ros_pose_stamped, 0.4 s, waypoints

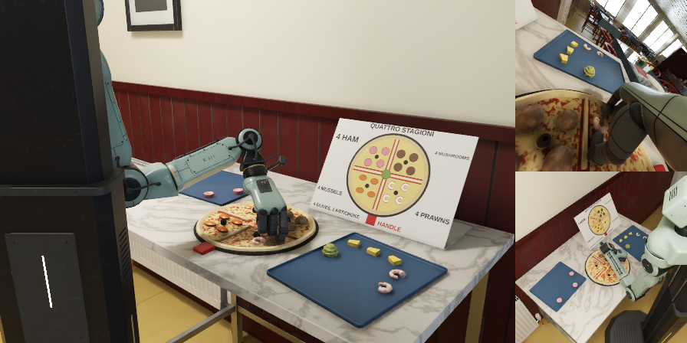R 178 -419 871, 0 0 -100, -92 -39 0, 25, tips 23 26 129, 22 86 130, 8 53 80, -13 50 71. Base. Camera -917 -423 1390, 96 4 -29, 3 -100 -1
pose: {position: {x: 0.1781, y: -0.4189, z: 0.8706}, orientation: {x: 0.833, y: -0.553, z: 0.002, w: 0.001}}
gripper: {position: 0.0248}
thumb: {thumb_x: 0.0225, thumb_y: 0.0257, thumb_z: 0.1292}
index: {index_x: 0.0222, index_y: 0.0864, index_z: 0.1303}
middle: {middle_x: 0.0083, middle_y: 0.0527, middle_z: 0.0803}
ring: {ring_x: -0.0133, ring_y: 0.0498, ring_z: 0.0709}
base: {forward: 0.0000, left: 0.0000, turn_left: 0.000}

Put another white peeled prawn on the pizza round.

pose: {position: {x: 0.1760, y: -0.4209, z: 0.8870}, orientation: {x: 0.832, y: -0.554, z: 0.002, w: 0.001}}
gripper: {position: 0.0267}
thumb: {thumb_x: 0.0225, thumb_y: 0.0241, thumb_z: 0.1290}
index: {index_x: 0.0222, index_y: 0.0883, index_z: 0.1303}
middle: {middle_x: 0.0082, middle_y: 0.0529, middle_z: 0.0889}
ring: {ring_x: -0.0132, ring_y: 0.0483, ring_z: 0.0791}
base: {forward: 0.0001, left: 0.0001, turn_left: 0.000}
